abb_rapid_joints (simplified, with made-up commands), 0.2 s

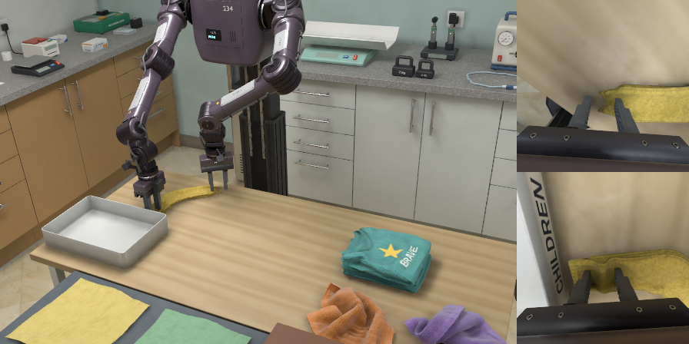R joints 61 -13 -65 4 -60 -29 -2, 574 -39 19, 0 1 -100, -100 -7 0, 36. L joints 67 23 -114 94 -58 -23 17, 360 79 19, 0 0 -100, 63 -78 0, 36. Torso joints 880. Base. Camera 1760 1062 985, -76 -45 -47, -48 88 -5
T_ROB_R: MoveAbsJ [61.2,-12.8,-65.4,3.9,-59.7,-29.2,-1.9], v10, fine, tool0;
T_ROB_R: g_MoveTo 36.2;
T_ROB_L: MoveAbsJ [67.4,23.5,-113.7,93.7,-58.1,-23.2,17.2], v10, fine, tool0;
T_ROB_L: g_MoveTo 36.4;
Set_torso [880.5];
Set_base [0.0,0.0,0.0];

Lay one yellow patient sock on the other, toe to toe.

T_ROB_R: MoveAbsJ [61.2,-12.8,-65.3,3.9,-59.6,-29.2,-2.0], v10, fine, tool0;
T_ROB_L: MoveAbsJ [67.7,23.9,-113.5,94.5,-58.6,-23.2,17.5], v30, fine, tool0;
Set_base [0.2,0.2,0.0];
